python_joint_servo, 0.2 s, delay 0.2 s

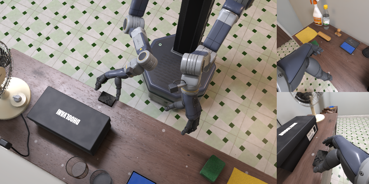R joints -7 42 -32 74 -35 -98 130, 637 -134 855, 71 -1 -71, 0 -100 1, 90, tips 15 -6 124, 21 99 126, 4 99 125, -12 100 122, -28 98 106. L joints -6 69 2 69 -20 -105 69, 670 198 1015, 33 -35 -88, -42 -89 19, 90, tips 15 6 124, 21 -99 126, 4 -99 126, -12 -100 122, -28 -99 105. Torso joints 485. Camera 1041 246 2043, -36 -20 -91, -47 88 -1
right.servo_j([-0.115, 0.737, -0.556, 1.289, -0.605, -1.713, 2.270])
right.gripper.move(0.090)
right.move_thumb(0.015, -0.006, 0.124)
right.move_index(0.021, 0.099, 0.126)
right.move_middle(0.004, 0.099, 0.125)
right.move_ring(-0.012, 0.100, 0.122)
right.move_little(-0.028, 0.098, 0.106)
left.servo_j([-0.101, 1.201, 0.036, 1.206, -0.348, -1.840, 1.210])
left.gripper.move(0.090)
left.move_thumb(0.015, 0.006, 0.124)
left.move_index(0.021, -0.099, 0.126)
left.move_middle(0.004, -0.099, 0.126)
left.move_ring(-0.012, -0.100, 0.122)
left.move_little(-0.028, -0.099, 0.105)
torso.move(0.485)

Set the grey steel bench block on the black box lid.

right.servo_j([-0.116, 0.734, -0.555, 1.287, -0.604, -1.710, 2.272])
right.move_thumb(0.015, -0.005, 0.124)
right.move_index(0.021, 0.099, 0.125)
right.move_ring(-0.012, 0.099, 0.121)
right.move_little(-0.028, 0.100, 0.105)
left.servo_j([-0.097, 1.199, 0.036, 1.210, -0.346, -1.842, 1.208])
left.move_thumb(0.015, 0.005, 0.124)
left.move_index(0.020, -0.099, 0.126)
left.move_little(-0.028, -0.100, 0.105)
